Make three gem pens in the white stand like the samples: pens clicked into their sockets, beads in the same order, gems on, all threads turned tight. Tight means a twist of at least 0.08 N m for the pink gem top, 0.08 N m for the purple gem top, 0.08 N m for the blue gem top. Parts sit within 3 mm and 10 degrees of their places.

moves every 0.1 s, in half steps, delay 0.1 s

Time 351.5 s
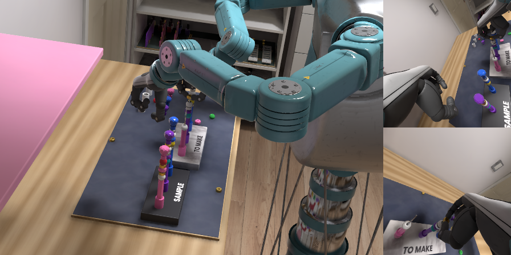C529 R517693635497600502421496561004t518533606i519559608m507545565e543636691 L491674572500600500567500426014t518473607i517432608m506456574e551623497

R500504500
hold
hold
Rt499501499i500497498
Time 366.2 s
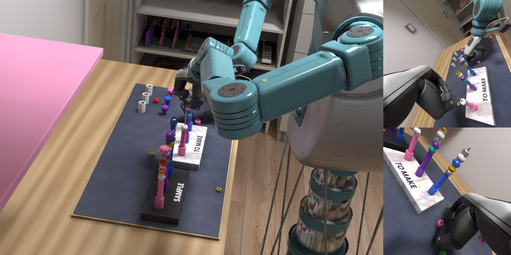C529 R527726673496600499402496482017t517525606i517569607m507544574e573636735 L515688618497600503554504416000t518461607i519448608m506457574e534639522

L500500500t500499499i501503498m500500498
Lt500501498i500501498
Lt500506500i499493499m500500499
Lt500511500i498486500m500500502
Lt500512502i498485501
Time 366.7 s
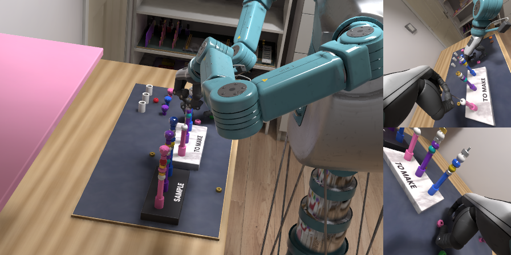C529 R527726673496600499402496482017t517525606i517569607m507544574e573636735 L515688617498600503554504416000t518463606i519445607m507457572e534639522

Lt500509502
Lt499504500
L496502500501506502500t500502499
L488506498501514502500
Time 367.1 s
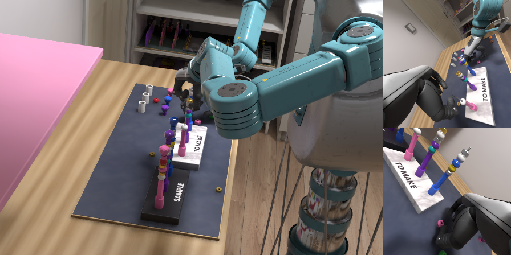C529 R527726673496600499402496482017t517525606i517569607m507544574e573636735 L514688618497600503554504416014t517473607i517433608m507457574e534639522

L481510497499524503500
L475512497500532504500
L473514498500536504500
L471516497500538504500
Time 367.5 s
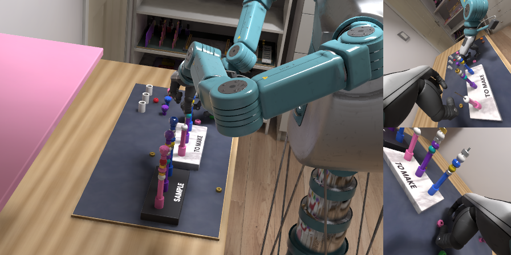C529 R527726673496600499402496482017t517525606i517569607m507544574e573636734 L510691617496600504537505407014t517474606i517432608m507457574e534637522

L471516497500538504500
L469516498500538506500
L470514500500538506500
L471516497500536506500
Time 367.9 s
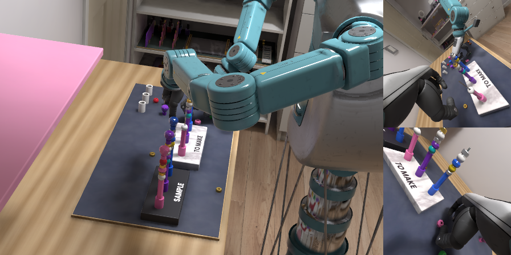C529 R527726673496600499402496482017t517525606i517569607m507544574e573636734 L504694617493600505510506401014t517474606i517432608m507457574e533635523

L471518497500538506500
L469520498500538504500
L470522500500538504500
L468524500500538506500
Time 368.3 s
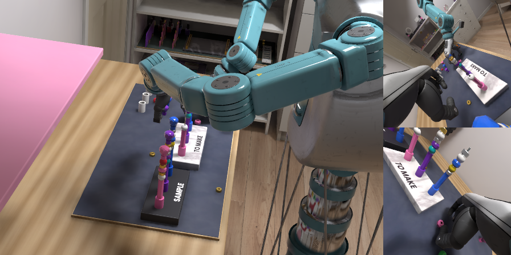C529 R527726673496600499402496482017t517525606i517569607m507544574e573636734 L497698616492599508483506402014t517474606i517432608m507457574e531638529

L472542505500538506500
L479566513499538507500e492528570
L493586520499536507500e499534576
L505592524500534506500
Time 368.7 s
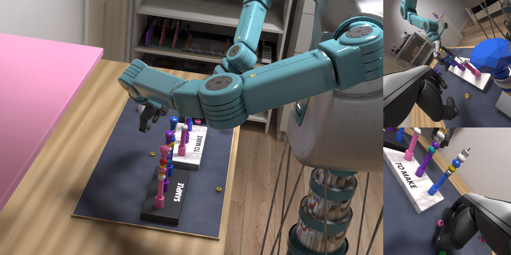C529 R527726673496600499402496482017t517525606i517569607m507544574e573636734 L492708618490599510456505410014t517474606i517432608m507457574e530644541

L515586520500528504500
L512568514500520504500
L505542507
L501518502
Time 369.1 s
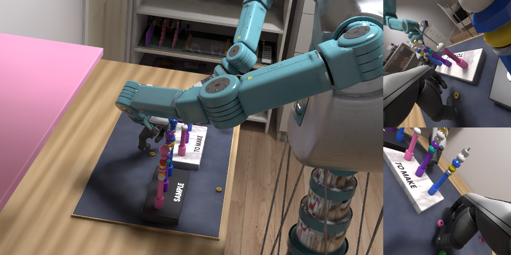C529 R527726673496600499402496482017t517525606i517569607m507544574e573636734 L495725622490599513441504420014t517474606i517432608m507457574e532652556

L500504500498500501500
hold
hold
hold
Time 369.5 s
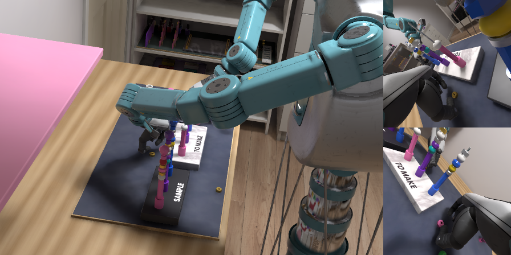C529 R527726673496600499402496482017t517525606i517569607m507544574e573636734 L495726623490599512440504420014t517474606i517432608m507457574e532653558

hold
L497500499
hold
L498498501
hold
L500500500
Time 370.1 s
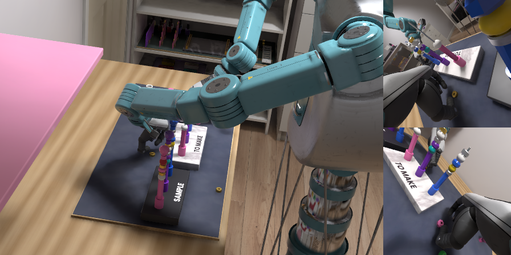C529 R527726673496600499402496482017t517525606i517569607m507544574e573636734 L494726622490599512440503420014t517474606i517432608m507457574e532653558

hold
L500504500
L502516499
L502528499
L500532500
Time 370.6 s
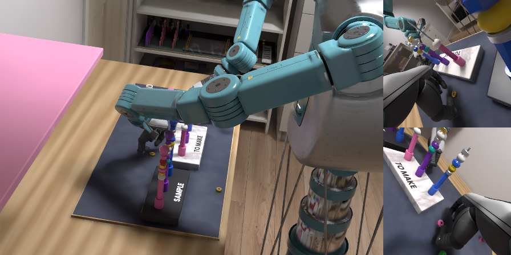C529 R527726673496600499402496482017t517525606i517569607m507544574e573636734 L494727622490599512441504420014t517474606i517432608m507457574e533653559

L500528500
L500516500
L500506500
hold
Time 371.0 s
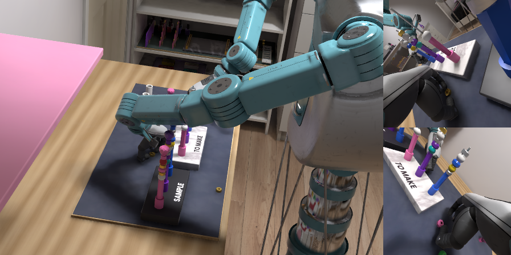C529 R527726673496600499402496482017t517525606i517569607m507544574e573636734 L494732622490599512440504420014t517474606i517433608m507457574e534655563

hold
Lt500497500i500503500
Lt500495500i500505500
hold
Li500505500
Li500505500
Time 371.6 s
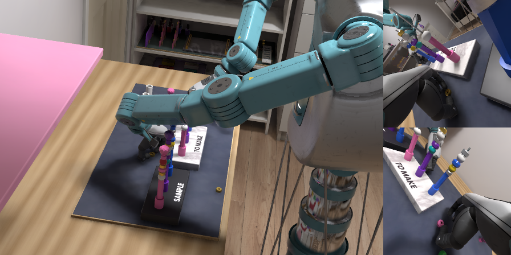C529 R527726673496600499402496482017t517525606i517569607m507544574e573636734 L495732623490599512440504420010t517471606i518435608m507457574e534655563

Lt500498500
Lt500498500i500505500
Lt500497500i500505500
Lt500497500
Lt500496500i500505500
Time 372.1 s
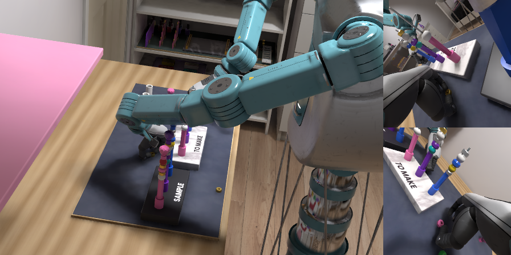C529 R527726673496600499402496482017t517525606i517569607m507544574e573636734 L495732623490599512440504420004t517468606i518440608m507457574e534655564

Lt500500499i500501499m500500499
Lt501498499i501503499m500500497
hold
Lm500500497
Li500504499m500500497
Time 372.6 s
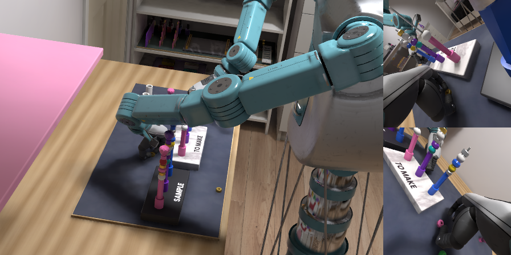C529 R527726673496600499402496482017t517525606i517569607m507544574e573636734 L495732623490599512440504420003t517467606i519441607m507456572e534655564

Lt500498499m500500497
Lm500500497
hold
Lm500500497
L498502496
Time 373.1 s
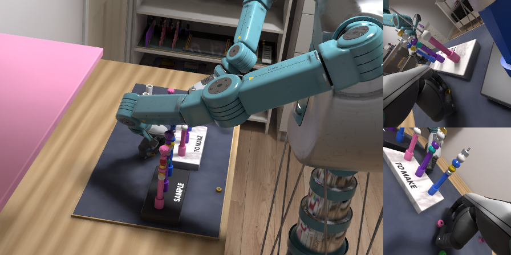C529 R527726673496600499402496482017t517525606i517569607m507544574e573636734 L495732623490599512440504420003t518466606i518441607m507456568e534655564

hold
L498500496m500499498
hold
L499498498
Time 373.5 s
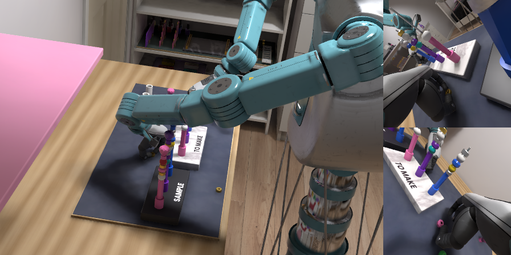C529 R527726673496600499402496482017t517525606i517569607m507544574e573636734 L495732623490599512440504420003t518466606i518441607m507456565e534655563

hold
L500496500
L500494500
L500492500
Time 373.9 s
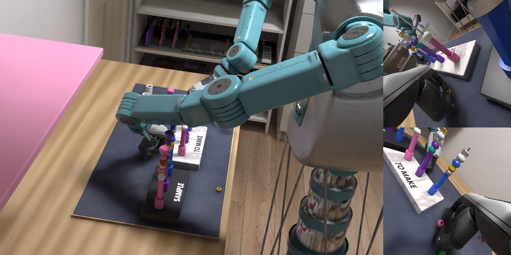C529 R527726673496600499402496482017t517525606i517569607m507544574e573636734 L495731622490599512440503420003t518466606i518441608m507455564e534655562

L500492500
hold
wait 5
L503502501
hold
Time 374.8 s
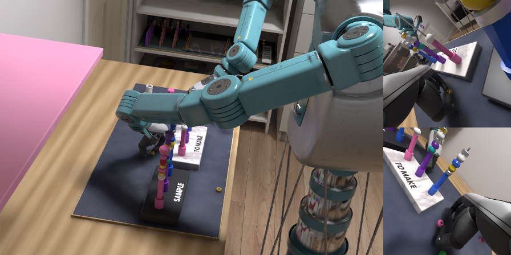C529 R527726673496600499402496482017t517525606i517569607m507544574e573636734 L495730622490599512440503420003t518466606i518441608m507455564e534655561

L500500500
hold
hold
L500484500
L500458500
